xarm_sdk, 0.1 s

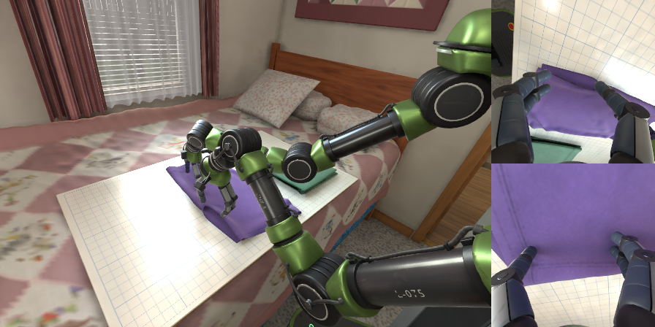R 758 -253 35, -1 1 -100, -81 58 1, 112, tips 0 -65 145, 12 64 147, -12 64 147. L 567 -41 137, 0 0 -100, 98 -20 0, 66, tips 0 42 146, 12 -41 147, -12 -42 147. Base. Camera 347 438 614, 24 -82 -53, -94 -33 9
right.set_servo_cartesian([758.1, -252.7, 35.3, 179.3, -0.2, -125.6])
right.set_gripper_position(755)
right.move_thumb(0.0, -65.4, 145.1)
right.move_index(11.5, 63.7, 147.0)
right.move_middle(-11.5, 63.8, 147.0)
left.set_servo_cartesian([567.0, -41.3, 137.4, -179.9, -0.2, 78.6])
left.set_gripper_position(444)
left.move_thumb(0.0, 41.9, 145.6)
left.move_index(11.5, -40.8, 146.7)
left.move_middle(-11.5, -41.5, 146.6)
base.move(0.0, 0.0, 0.0)

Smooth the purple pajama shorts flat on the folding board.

right.set_servo_cartesian([762.8, -247.0, 35.2, 179.2, -0.2, -124.6])
right.set_gripper_position(757)
right.move_thumb(0.0, -65.4, 145.9)
right.move_index(11.5, 64.7, 146.0)
right.move_middle(-11.5, 63.1, 147.0)
left.set_servo_cartesian([567.2, -41.4, 137.2, -179.9, -0.2, 78.6])
left.set_gripper_position(445)
left.move_thumb(0.0, 41.8, 145.7)
left.move_index(11.5, -40.7, 146.8)
left.move_middle(-11.5, -41.1, 146.5)
